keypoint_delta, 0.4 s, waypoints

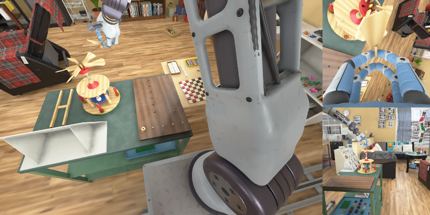R -267 325 611, -49 80 36, -56 -60 57, 0, tips 18 -8 145, 18 8 145, -18 4 146, -18 -6 146. Base. Camera 703, 0 82 57, 100 0 0

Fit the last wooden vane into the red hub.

R448509464508499512496502489t500510495i500485492m500481489r500519490 B500500500
